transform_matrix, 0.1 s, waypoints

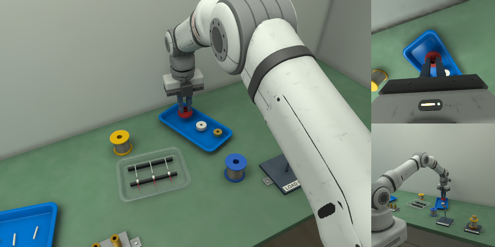R 774 50 52, 0 0 -100, 0 -100 0, 13. Base. Camera 113 195 608, 72 -16 -68, -26 -96 -5
matrix: 1.000 0.000 0.004 0.774 0.000 -1.000 0.004 0.050 0.005 -0.004 -1.000 0.052; gripper: 0.013
base: 0.000 0.000 0.000

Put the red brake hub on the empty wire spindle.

matrix: 1.000 0.000 0.000 0.737 0.000 -1.000 0.000 0.020 0.000 0.000 -1.000 0.109; gripper: 0.008
base: -0.001 0.000 0.000
